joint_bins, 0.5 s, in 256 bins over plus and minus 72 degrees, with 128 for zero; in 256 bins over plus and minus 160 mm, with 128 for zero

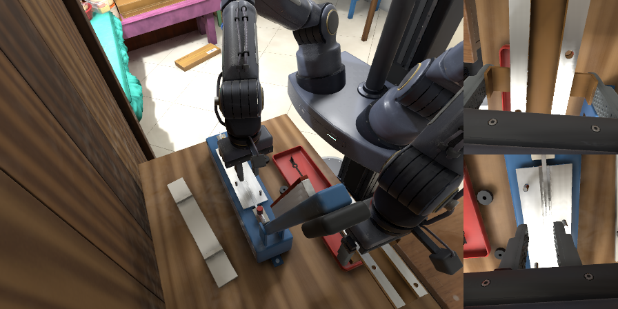R joints -21 60 29 73 -43 72 -23, 484 97 122, 1 0 -100, 99 -12 1, 28. L joints 26 14 5 110 -25 52 -104, 377 373 124, 0 0 -100, 99 -13 0, 103. Torso joints 513. Base. Camera 658 457 666, -24 -60 -76, -88 47 -10

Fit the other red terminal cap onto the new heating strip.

148 108 130 158 127 118 124 65 128 128 128 128 128 128 128 216 128 128 128 128
